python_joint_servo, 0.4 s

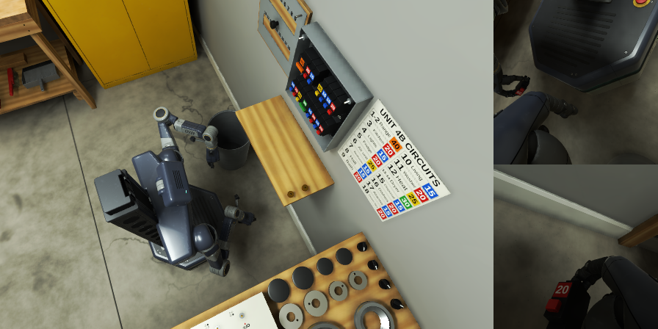R joints 78 22 -121 116 -7 -97 73, 344 -131 240, -15 9 -98, 87 -47 -17, 68, tips 15 5 125, 24 88 125, 6 88 125, -10 42 56, -22 42 51. L joints 75 91 -79 122 110 -92 -70, 306 255 457, 21 33 -92, 43 81 39, 96, tips 15 13 123, 24 -101 126, 6 -106 125, -10 -40 66, -22 -39 60. Torso joints 27. Base. Camera 141 -443 1989, 20 34 -92, 90 -44 3
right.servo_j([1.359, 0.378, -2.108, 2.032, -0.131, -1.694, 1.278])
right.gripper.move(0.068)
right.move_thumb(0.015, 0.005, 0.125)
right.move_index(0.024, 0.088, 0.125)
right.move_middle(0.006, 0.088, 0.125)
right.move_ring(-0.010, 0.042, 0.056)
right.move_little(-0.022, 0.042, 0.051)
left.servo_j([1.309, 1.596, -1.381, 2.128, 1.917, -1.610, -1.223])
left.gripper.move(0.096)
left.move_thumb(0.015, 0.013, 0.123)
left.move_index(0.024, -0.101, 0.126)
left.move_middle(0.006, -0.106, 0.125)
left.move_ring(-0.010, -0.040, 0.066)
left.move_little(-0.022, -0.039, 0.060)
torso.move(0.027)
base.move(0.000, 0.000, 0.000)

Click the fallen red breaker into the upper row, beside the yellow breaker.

right.servo_j([1.369, 0.382, -2.127, 2.022, -0.132, -1.681, 1.290])
right.gripper.move(0.053)
right.move_thumb(0.022, 0.072, 0.098)
right.move_index(0.021, 0.052, 0.119)
right.move_middle(0.005, 0.055, 0.115)
right.move_ring(-0.011, 0.042, 0.056)
right.move_little(-0.021, 0.042, 0.051)
left.servo_j([1.313, 1.588, -1.397, 2.134, 1.903, -1.601, -1.226])
left.move_index(0.024, -0.106, 0.124)
torso.move(0.053)
